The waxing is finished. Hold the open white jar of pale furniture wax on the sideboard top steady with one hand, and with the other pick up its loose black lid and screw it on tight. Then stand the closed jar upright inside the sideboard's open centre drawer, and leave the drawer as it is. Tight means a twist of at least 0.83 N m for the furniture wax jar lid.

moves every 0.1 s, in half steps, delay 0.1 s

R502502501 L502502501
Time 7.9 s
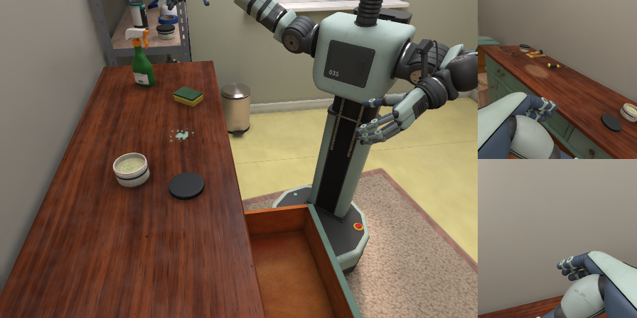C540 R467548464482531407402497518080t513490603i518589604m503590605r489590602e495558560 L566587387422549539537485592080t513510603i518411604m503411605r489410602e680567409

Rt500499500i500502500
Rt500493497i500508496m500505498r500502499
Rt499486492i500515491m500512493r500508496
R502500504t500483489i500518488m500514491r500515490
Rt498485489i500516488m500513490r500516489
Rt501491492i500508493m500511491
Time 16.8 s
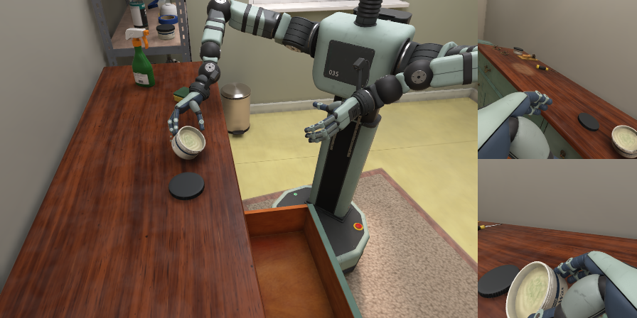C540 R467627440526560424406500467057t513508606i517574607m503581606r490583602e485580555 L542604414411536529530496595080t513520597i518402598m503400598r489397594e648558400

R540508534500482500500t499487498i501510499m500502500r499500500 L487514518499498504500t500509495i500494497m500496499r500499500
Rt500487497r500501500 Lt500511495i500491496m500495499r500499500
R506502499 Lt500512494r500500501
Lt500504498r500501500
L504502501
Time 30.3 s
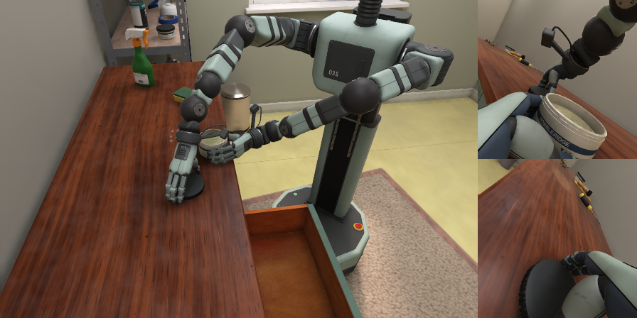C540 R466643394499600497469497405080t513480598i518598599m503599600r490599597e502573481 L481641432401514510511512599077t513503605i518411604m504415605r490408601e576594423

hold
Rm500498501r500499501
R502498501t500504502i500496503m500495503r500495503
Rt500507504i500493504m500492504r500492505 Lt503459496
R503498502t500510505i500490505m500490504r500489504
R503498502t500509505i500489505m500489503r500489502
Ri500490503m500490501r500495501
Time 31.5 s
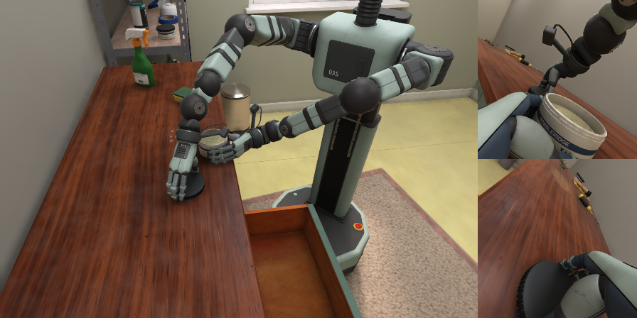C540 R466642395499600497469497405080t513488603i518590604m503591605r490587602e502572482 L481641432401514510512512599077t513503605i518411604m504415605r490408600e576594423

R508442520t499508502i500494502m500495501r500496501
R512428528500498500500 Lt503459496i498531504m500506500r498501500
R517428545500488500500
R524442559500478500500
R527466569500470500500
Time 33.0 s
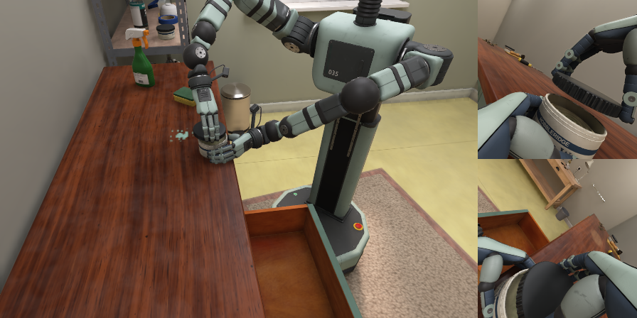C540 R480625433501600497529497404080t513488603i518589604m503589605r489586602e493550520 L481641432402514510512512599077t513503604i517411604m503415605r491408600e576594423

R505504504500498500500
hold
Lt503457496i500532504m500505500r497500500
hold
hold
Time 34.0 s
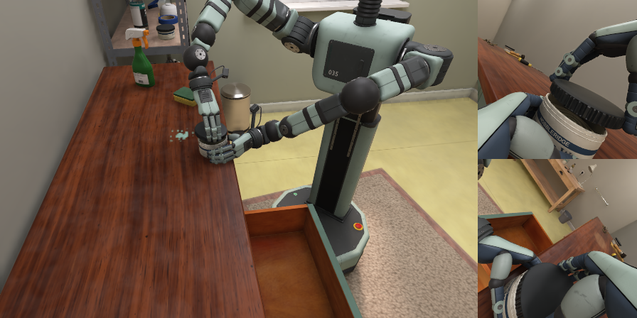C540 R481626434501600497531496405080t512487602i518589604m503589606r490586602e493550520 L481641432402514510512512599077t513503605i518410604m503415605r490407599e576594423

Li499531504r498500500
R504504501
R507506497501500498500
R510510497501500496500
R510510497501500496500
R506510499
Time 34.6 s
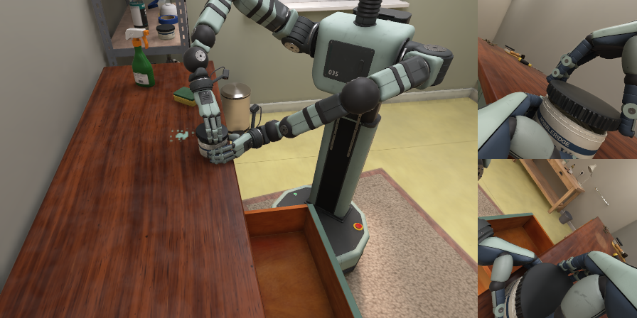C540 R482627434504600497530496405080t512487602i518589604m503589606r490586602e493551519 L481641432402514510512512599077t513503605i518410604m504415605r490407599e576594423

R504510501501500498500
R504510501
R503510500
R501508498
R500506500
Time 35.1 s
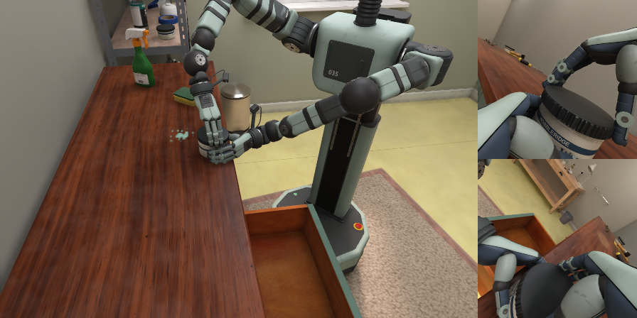C540 R482629433505600498530497405080t512487602i518589604m503589606r490586602e492553518 L481641432402514510512512599077t513503605i518410604m504415605r490407599e576594423

R500508500
R502510501
R503512500
R504514501
R504514501
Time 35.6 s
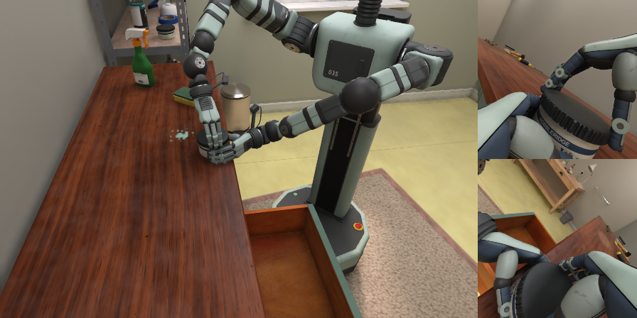C540 R482631433505600497530496405080t512486602i517589604m503589606r490585603e491554518 L481641432402514510512512599077t514503605i517410604m503415605r491407599e576594423

R502500501 L503500500500500500500
Lt502456495i500530504
hold
hold
hold
hold
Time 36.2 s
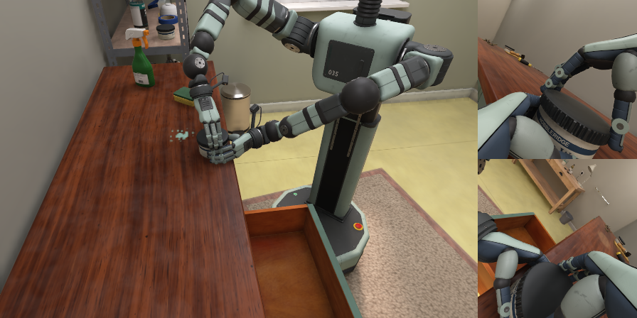C540 R481631433505600497530496405080t513487602i517589604m503589606r490585603e492553518 L481641432402514510512512599077t513503605i517411604m503415605r491407599e576594423

R504502501499506504500t500512503i499496501r501499500 L503502500
R504504501499514509500t500517504i499493502m500497500r501498500
R504504501500528507500t500518504i499492502m500496500
R503504500500544503500r501497501
R502504497502560501500r501496501
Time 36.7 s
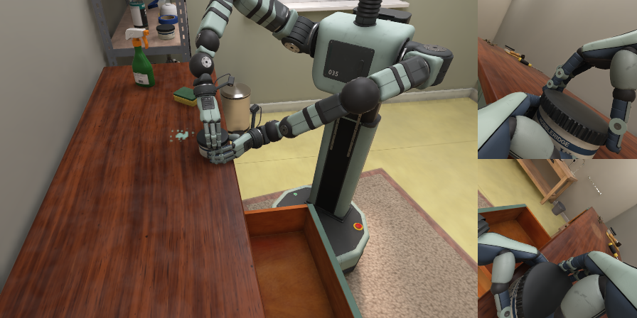C540 R482631433500600496511496401080t513488602i517589604m503588605r490586602e493551520 L481641432402514510512512599077t513503605i517411604m503415605r491407599e576594423

R501504498502572501500
R501506498502578501500
R500506497502580501500 Li501531504r497499500
R500506497502578501500
R500506497500578500500t499517504r500498500
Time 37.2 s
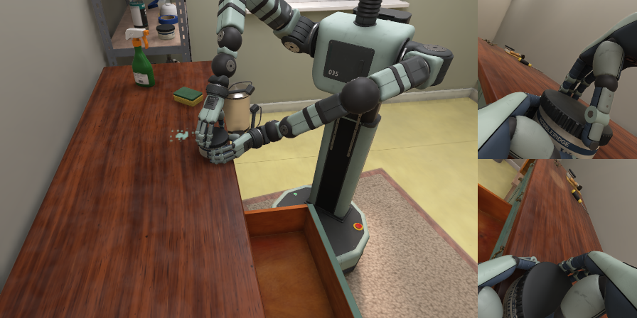C540 R481631432498600497446496416080t513487602i517589604m503588605r490585603e500544512 L481641432402514510512512599077t513503605i518411604m503415605r490407599e576594423

R498506499500578500500e543490427
R498506499502580501500
R498506499502580501500
R500506500502578501500
R499506502500578500500
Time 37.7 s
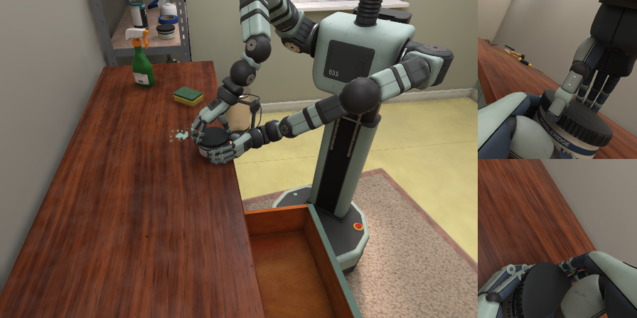C540 R480631432497600499407496464080t513487602i517588604m503588605r490585602e510543496 L481641432402514510512512599077t513503604i518411604m504415605r490407599e576594423

R499506502500578500500
R499508502502580501500e551538423
R498508503502580501500e564542423
R499506504502580501500e570550425
R499506504502578501500e565566428
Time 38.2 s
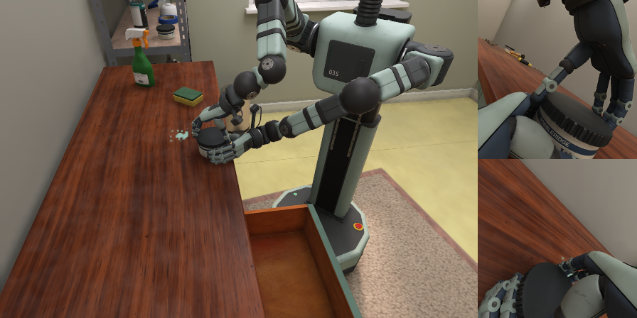C540 R479631432497600502409496540080t513486602i517588605m503587605r490585602e526553474 L481641432402514510512512599077t513503604i518411604m504415605r490407599e576594423

R499508504500568500500i500495501m500498500r501497501e555570438
R502506504499554502500e542566452
R503506502500530500500
R503506502500512500500r501498500
R503506502
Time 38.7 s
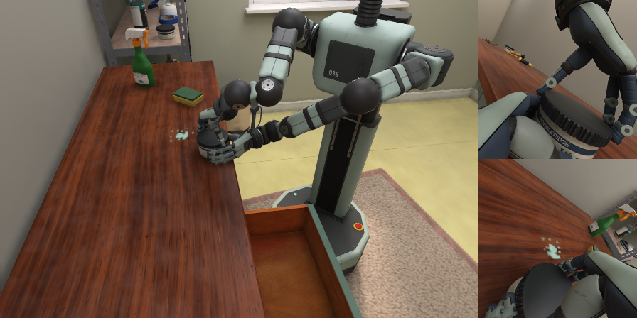C540 R478631432497600502431497572080t511486602i517588605m503588605r490585603e534565464 L481641432402514510512512599077t513503605i518411604m504415605r490407600e576594423

hold
hold
R506506502502498501500t501514504i500496501r500498500
R509504501502496501500t500505501i500499500m500499500r500499500
R510504503501496498500t500499500i500501500m500501500r500501500
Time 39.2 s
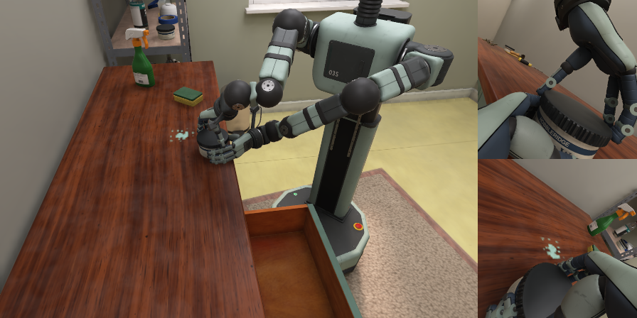C540 R479631432496600502430496572080t512486602i518588604m503588605r490585602e534565464 L481641432402514510512512599077t513503605i518411604m504415605r491407600e576594423

R510502503
R512500501500498500500t499499499i500501500m500501500r500501500
R510500503500492500500t499499499m500501500r500501500
R508500503501470498500t499497498i500502499m500503498r500503500
R505500504501442498500t500494497i500508496m500508495r500509496 Lt504456496i498532504m500505500r498498499
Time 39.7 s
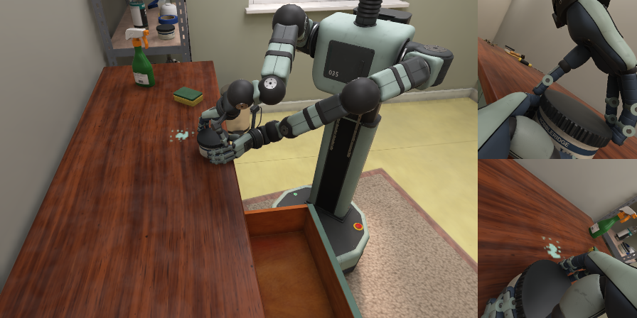C540 R480631433497600503424496564080t512484601i518591603m504591605r490588602e533560467 L481641432401514510512512599077t513503605i519411604m504415605r490408600e576593423

R506500502500416500500t502495497i500511493r500510495
R506502502500398500500t502498499i500512492
R508502503498392499500t502500500i500505496r500504498
R506502505498390499500t502501500i500502498
R505502504498390499500i500500499
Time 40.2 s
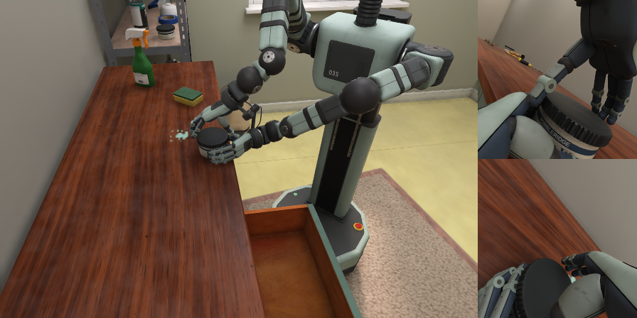C540 R481631433497600500400497491080t514480599i517599600m504598600r490598598e527542482 L481641432402514510512512599078t513503605i518410604m504415605r490407599e576594423

R502502504500392500500t498501500
R502500504500392500500t498500500
R500500503500390500500
R500500503500390497500
R499502502501390498500
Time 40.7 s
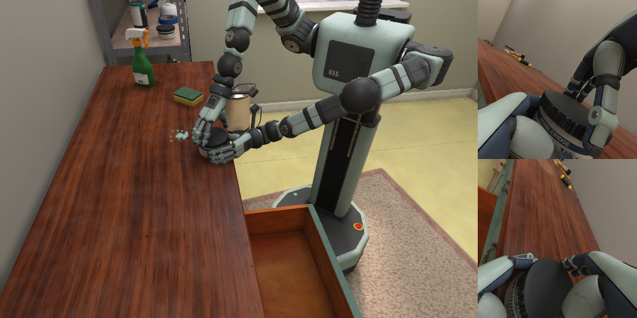C540 R481631434499600497462497407080t512481599i517597601m504598600r490598598e506539510 L481641432402514510512512599078t513503605i518410604m504415605r490407599e576594423

R499502502500388500500
R499502502500390500500
R500500500498390499500
R500502500500390500500
R500502500500390500500
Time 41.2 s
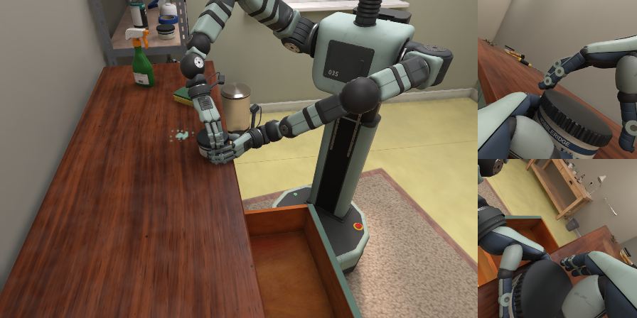C540 R480631434502600497558497419080t512481599i517597601m504598600r490598598e496552508 L481641432402514510512512599078t514503605i518410604m504415605r490406599e576594423

R500502500500392500500
R499502502501406498500
R500502503501426498500t500502501i500494503m500498501r500498501
R502502504500458500500t500506503i500488505m500495503r500495503
R502502504t500509505m500492505r500491504
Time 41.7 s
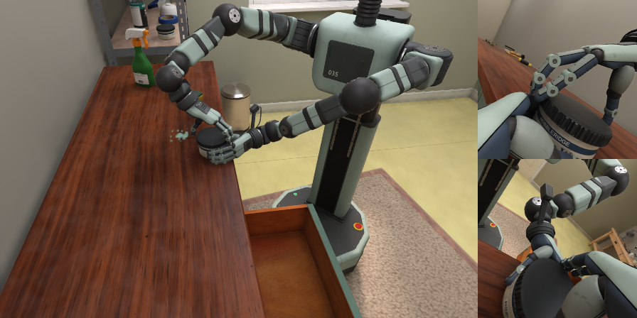C540 R479631434504600499597496478080t512482599i517594602m504597601r490597598e492569496 L481641432402514510512512599078t514503605i518410604m504415605r490407599e576594423

R503502502502498501500t500511505i501496502m500490504r500490504
R500504503502506501500t500510503m500489502r500490502
R503506502502528501500t501501500m500499500r500497501 Lt502456495r499499500
R505506504500554500500t501507502i499493502m500499500r500499500
R505504504500578500500t500513504i499490504m500498501r500498500
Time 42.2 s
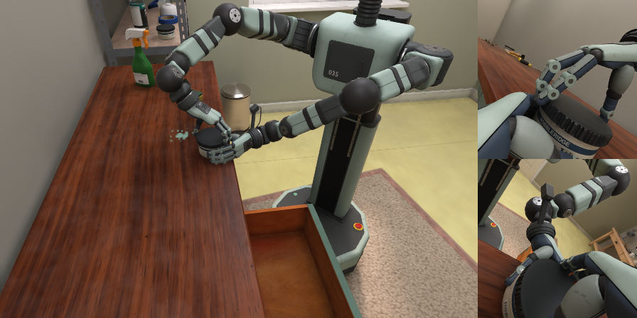C540 R480632434503600498593497464080t512488602i518591603m504590605r490587602e492566498 L481641432402514510512512599078t514503605i517410604m504415605r491406599e576594423

R505504504502596501500t500519505i499488504m500496501r500497501
R506504505502604501500
R506506505500604500500e524430552
R506506502500602500500t502518504r500498500e524444545
R506508502502602501500r500499500
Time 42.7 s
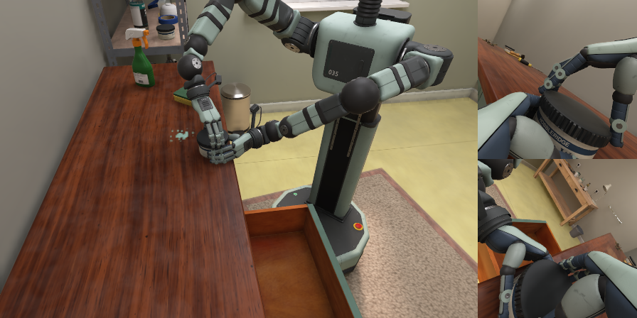C540 R481631434501600496531496405080t511488603i518591604m503590605r489586602e498547511 L481641432401514510512512599077t513503605i517410604m504415605r491406599e576594423

R508508503502602501500
R508508503502602501500m500496500r501498500
R506508502500602500500
R506508502502602501500
R506508502502602501500t503517504m501495501r501496501
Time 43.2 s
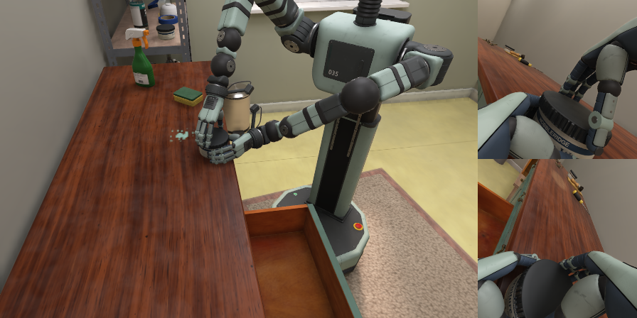C540 R481631433499600497444497417080t511490603i518591603m503590605r489587602e511537504 L481641432402514510512512599078t513503605i517410604m504415605r491406599e576594423

R506508499500602503500
R506506499500602503500
R506506499500602503500
R503508500500602503500
R501506498500602503500
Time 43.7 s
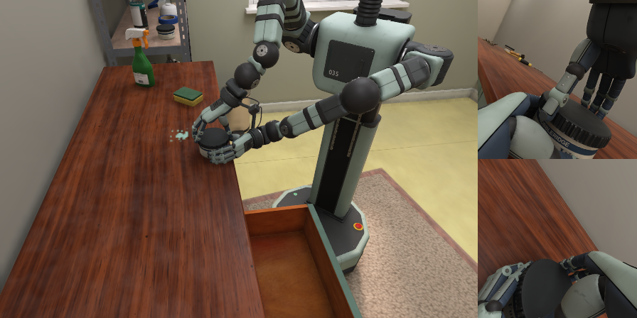C540 R481632432497600500400497493080t510489603i518591603m504590605r490588602e528541483 L481641432402514510512512599078t513503604i517411604m504415605r491406599e576594423

R500506500500604503500t506516504m499494501r499496501
R503502502500484500500t516516505i496489503m497494501 L502502501500500500500i500533503r498500500
Rt522516505i494491502m495493501r497492502 L501502498
Lt502454496i500531503r497500500
Rt501515503m499495500r501495501
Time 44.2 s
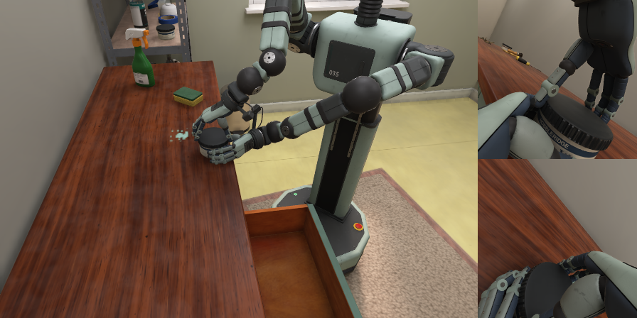C540 R481631432497600500400497501080t520491604i517589604m502590605r488587602e529543481 L482641433402514512514512598077t513504604i518413604m504416605r490405599e576593422

Rt496514503
Rt495519503i499488503m501493501r502495501
R502506504499504502500t497535502i499479504m501488501r503492501
R502510504499506502500t498546499i499473504m501485501r503490502
R502512504502506501500t497546499 L500502500500498500500t504454496i499530503m499503500
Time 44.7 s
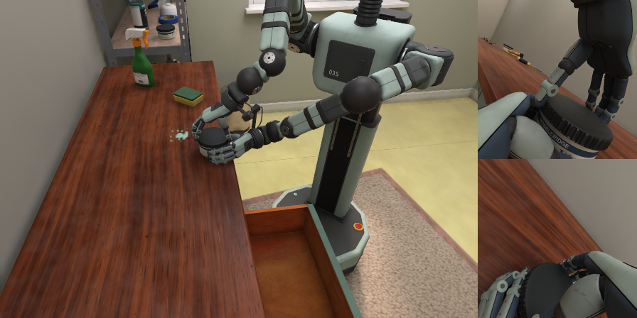C540 R481631431497600500400497504080t516492604i518588604m503589605r488588602e529543480 L482641432402514512513511598077t513504604i518413604m504416605r490406599e576593423

R502514504502508501500t497547499i498471504m501482501
R501514506502510501500
R503514507502514501500t498547499
R503514507502516501500
R504514508502518501500
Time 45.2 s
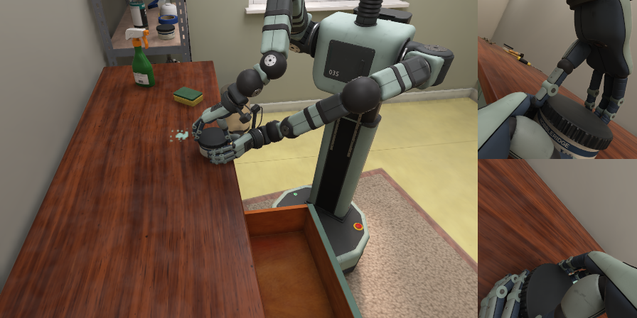C540 R481631431497600500401497512080t511491604i519588605m504589605r489588602e529545478 L482641432402514512513511598077t513504604i517413604m503416605r491406599e576593423

R503514510502518501500
R503514510502520501500
R503514510502520501500t507548500i496473503
R503514510502520501500t510548500
R505514511502520501500
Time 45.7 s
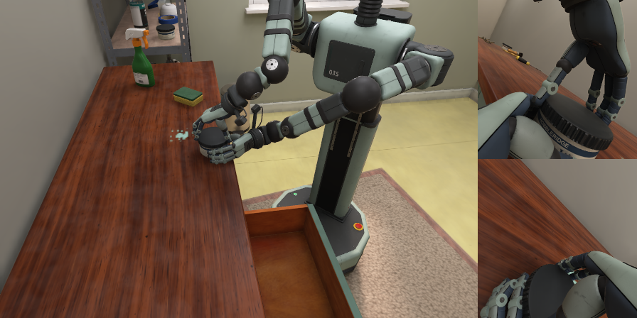C540 R480631431496600500403496525080t505491603i520586605m506589605r490589602e531548476 L482641433402514513514511598077t513505604i517413604m503416605r491405599e576593423

R505514511502520501500t514548500i495475503m497482501
R505514511503518500500
R504514508503516500500t518548500i494475503r500487503
hold
R502502501500498500500t521548500i493475503m496482501 L502502501500500500500
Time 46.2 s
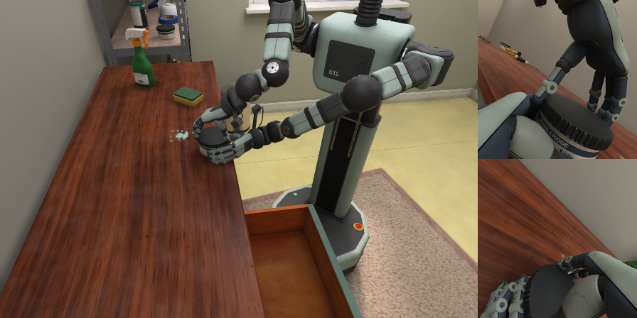C540 R480631431496600501405496532080t504492603i521586605m506590605r491590602e531549474 L482641433402515514516511598078t513505604i518413605m503416605r491404598e576592422

Rt522548499r499488503
hold
Rt519548498m498483500r501489502
hold
R502502501500500500500
Rt519548498m498482500
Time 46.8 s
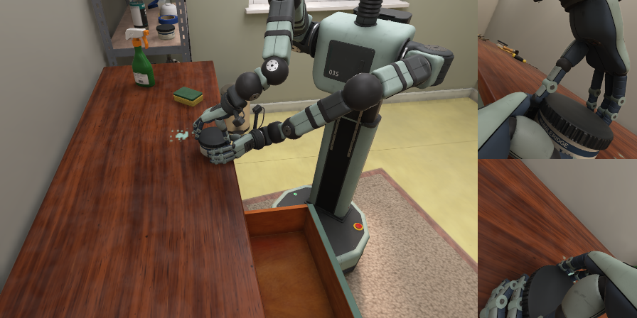C540 R480631430497600501404497526080t510492604i518586605m504589605r489589602e531548475 L482641433403515517519511598077t513505604i517413604m503416605r491404598e576591422

Li500529503r497502501
hold
Rt514543500i497477503m499484501r502490502 L499502504t503456498i500526504m501503500r498501500
R500504503499510502500t507519503i498490502m499493501r501496501 Lt501481502i500511503m500501500r499500500
R501506506499512502500t500499500i500501500m500501500r500501500 Lt500501500i500501500m499500500r500499500
R501506506499508502500 L499500504i500501501m499500500r500499500
R502504504500504500500t502500500 Lt501500500m500499500r500499499
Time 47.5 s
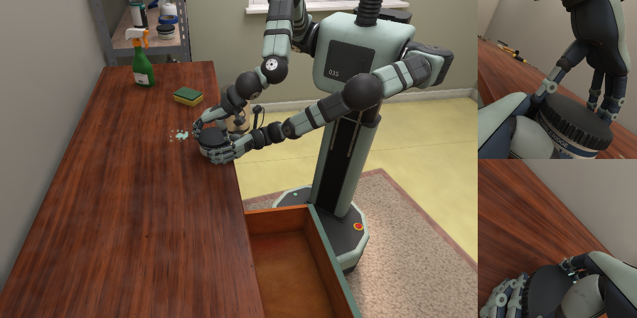C540 R480631430497600500403497525080t509490603i519589604m504591605r488590602e530548475 L482641433402515516518511598080t512507604i517411604m503415605r491405599e576591422

R504502505500498500500t503500500i499500500m499500499r500500499 L500500503t501499500i500500501m500498500r500498499
R503502507498496499500t502499500i499501500m499501499r500501499 Lt501500500i501500500m500497500r500497498
R503502507498494499500t502494497i499508495m499505496r500505497 Lt501504500i500497499m500494500r499493496
R504502505500494500500t500491495i499511492m500510493r501507496 L500498503t500508498i501493496m500492498r499491494
R505502504501494498500t504488493i499516489m500512492r502510494 L516498499t499511495i501490493m500490496r499490493
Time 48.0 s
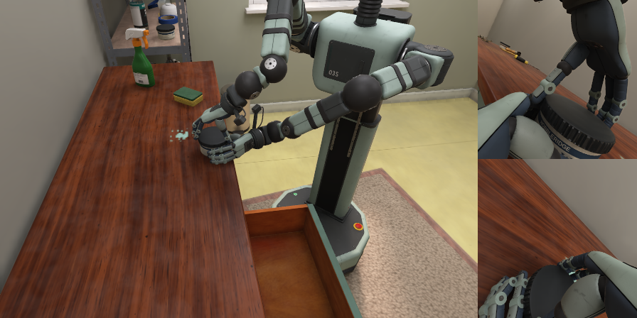C540 R480632431498600500402498521080t512487602i518592603m503594603r488594600e530546477 L482641433402515514516511598080t513511603i517408603m503411605r491400596e576592422

R503500502500494497500t502484490i500513490m500511493r501509494 L536498494t500513492i501487491m500489494r499491493
R503500502498494499500t499485489m500507495r501509494 L556496491i500493494m501491494
Rt497493495i500503498r500506495 L570496492t500504496i500497497
R503502502500496500500t499499499r500504497 L570496492i500501500
R503502502500496500500t498502501 L563496491
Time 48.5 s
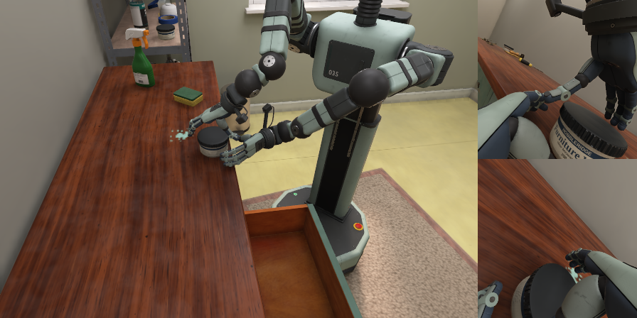C540 R481632431499600500401499517080t513470591i518607592m503607594r490606592e529545478 L492639431402515514516511598080t513524595i518397595m503398598r490389588e579585419

L544498495
Rt500501500
hold
Lr500501501
Rt501500500 Lr500502502
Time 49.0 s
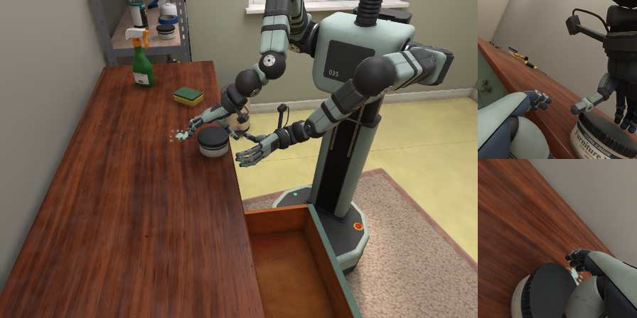C540 R481632431499600500401499515080t512472592i517607593m503607594r489608591e529545479 L501639430402514514516511598080t512524595i518398596m504397597r490389588e580579419

R502500501 Lr500503502
Lr500503502
Lr500503502
Lr500503503
Lr500503503
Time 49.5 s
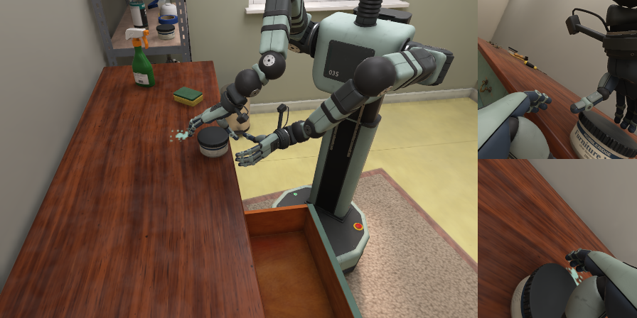C540 R481632431499600500401499515080t513472592i517607593m503607594r489608591e529545479 L501639430402514514516511598080t512524595i518398596m504397597r490393591e580579419

hold
Lr500502502
R502502504 L507494497
R504506508 L520478480
R507508510t500502502i500498502m500498502r500498501 L534460460
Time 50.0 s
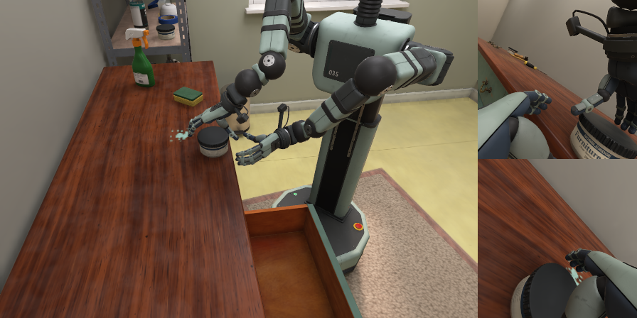C540 R481632432499600500401499515080t513472592i517607593m503607594r489608591e528545479 L502637428402515514516511598080t512524595i518398596m504397597r490396594e581577419

R509508511i500497502m500499501 L546444444
R509508509501500498500t500499500i500498501r500496503 L551436436
Rt500502502i500496503m500497502 L555432431
Rt500504503i500495504m500495504r500496504 L556432430
Ri500495504r500495504 L555432431
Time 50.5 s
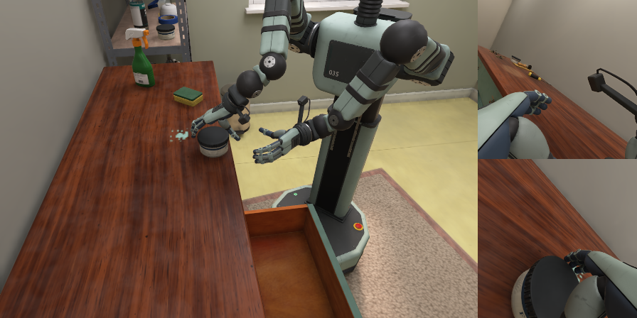C540 R482634433500600500401500515080t513474595i517602596m503604597r489603594e528544479 L515620411402514515516511598080t512524595i518398596m504397597r490396594e591554421

Rt500504502i500493504m500495503r500495504 L554432433
Ri500493504m500495503r500493504 L555432431498500499500
Rt500503502i500498501m500495503r500493504 L555432431
R503502502t500503502m500495503r500493503 L555430431500502500500
Rt500503502m500495503r500494503 L558432431
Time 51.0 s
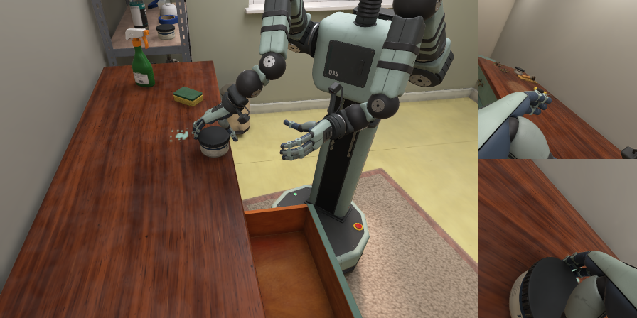C540 R482634434500600500401500515080t513480598i517597600m503596601r490594600e528545479 L528601393402515515517511598080t512524595i518398596m504397597r490396594e598539430

Rt500504502m500495503r500495502 L555434434
Rt500504502m500495503r500496501 L552436439
Rt500504502m500501499r500495500 L544442446
Rt500504502m500502499r500495500 L539452454
Rt500504502r500497500 L531462461
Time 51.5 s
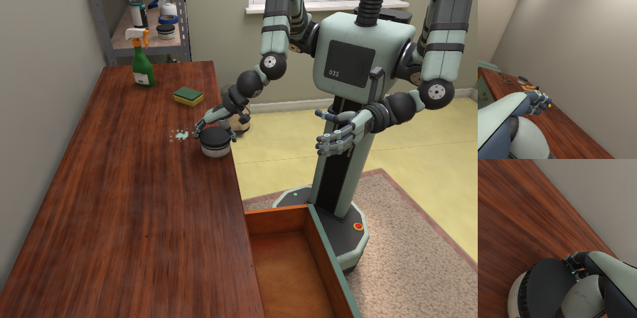C540 R482633433500600500401500515080t512485601i517597600m503593603r490587602e528544479 L541585377402515516518511598080t512524595i518398596m504397597r490396594e613532429

Rt500504503r500501500 L524470470
Ri500499500m500499500r500503500 L512486487500502500500
Rt500507502i500495502m500497501r500504500 L504496498
Rt501515503i500492503m500495501 L500502503500500500500
Rt501519503i500490504m500494501
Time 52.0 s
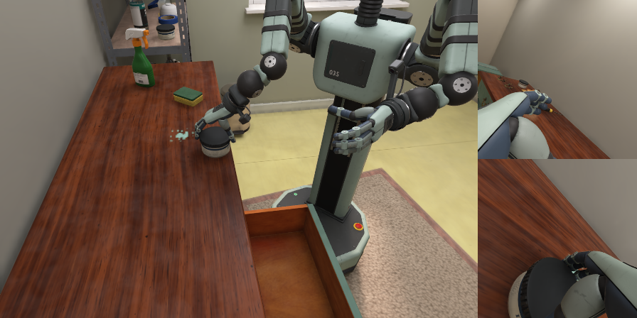C540 R482633433500600500401500515080t513491603i517594601m503593603r489590602e528544479 L544581373403515517518511598080t512524595i518398596m504397597r490396594e616531428

Rt500516502m500494501r500498501
Ri500491503m500492501
R498504506 L498502506
Rr501497501
Rt499514502
L499500504
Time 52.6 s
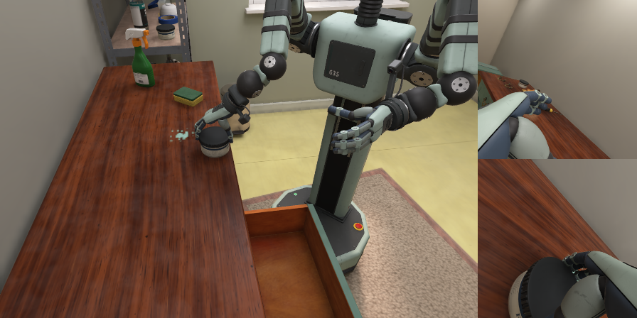C540 R482633434500600500401500515080t513493603i518592602m503592603r490589602e528544479 L544581373403515517518511598080t512524595i518398596m504397597r490396594e616531428

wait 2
R499498504
R499492504
R499484502
R500478503
R500480503t499515502i499492503m501492502
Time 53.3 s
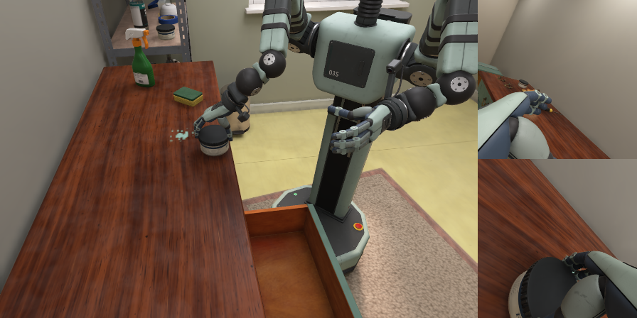C540 R482631434500600500401500515080t513493604i518593601m503592603r490589602e529543481 L544581373403515517518511598080t512524595i518398596m504397597r490396594e616531429

hold
hold
hold
R513494492500496500500
R530488480500492500500
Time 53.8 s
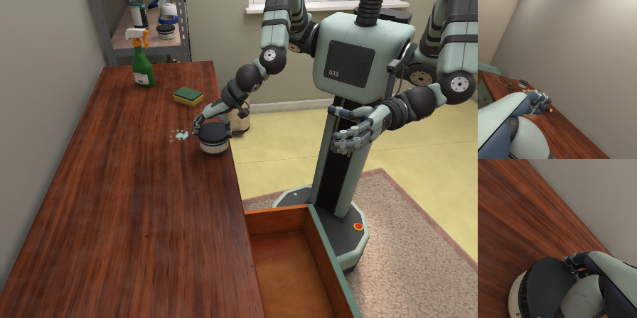C540 R482630434500600500401500515080t513493604i518593602m503592604r489590602e529542481 L544581373403515517518511598080t512524595i518398596m504397597r490396594e616531429

R547486465499486502500
R563490454499478502500
R576496444500470500500
R580502437500466500500
R583504434500466500500e527516480
